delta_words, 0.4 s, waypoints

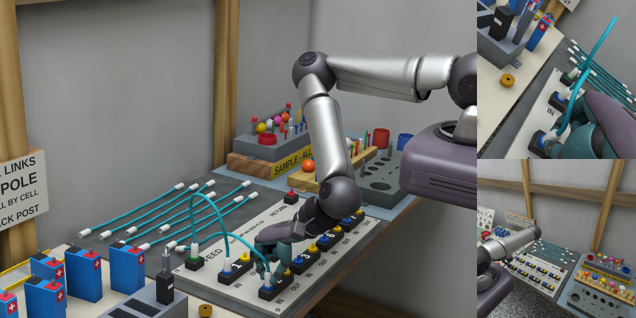R 81 654 1103, -6 100 3, -83 -7 55, 1, tips 18 36 123, 16 59 126, 7 45 63, -10 43 56, -22 42 51. Base. Camera 714, 1 35 94, 100 -3 0

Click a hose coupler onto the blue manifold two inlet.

R left 2 up 7 near 1 tipright 1 close 1t499511496i503484495m500500500r500500500l501500501 B500500500
